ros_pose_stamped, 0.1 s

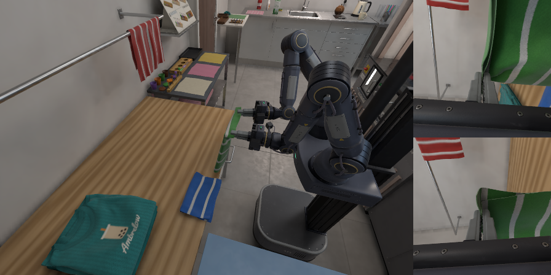R 490 16 1095, 97 24 -3, -4 0 -100, 3. L 489 176 1095, 100 0 -4, -4 0 -100, 3. Base. Camera 427 784 1650, 21 -69 -69, -96 -29 0
right_pose: {position: {x: 0.4895, y: 0.0163, z: 1.0946}, orientation: {x: -0.565, y: 0.445, z: -0.426, w: 0.549}}
right_gripper: {position: 0.0027}
left_pose: {position: {x: 0.4894, y: 0.1759, z: 1.0947}, orientation: {x: -0.509, y: 0.509, z: -0.491, w: 0.491}}
left_gripper: {position: 0.0027}
base: {forward: 0.0000, left: 0.0000, turn_left: 0.000}

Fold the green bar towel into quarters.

right_pose: {position: {x: 0.4897, y: 0.0163, z: 1.0946}, orientation: {x: -0.564, y: 0.446, z: -0.425, w: 0.550}}
right_gripper: {position: 0.0000}
left_pose: {position: {x: 0.4892, y: 0.1757, z: 1.0945}, orientation: {x: -0.509, y: 0.508, z: -0.491, w: 0.491}}
left_gripper: {position: 0.0002}
base: {forward: 0.0000, left: 0.0001, turn_left: 0.000}
